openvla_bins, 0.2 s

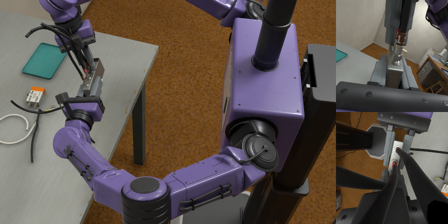R -217 -126 1241, 26 75 61, -95 32 1, 11. L -210 -81 1263, 15 -77 62, 97 -2 -26, 24. Camera 2049, 4 -63 -78

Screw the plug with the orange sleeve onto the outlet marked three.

129 128 128 141 168 178 0 128 128 128 128 128 128 1
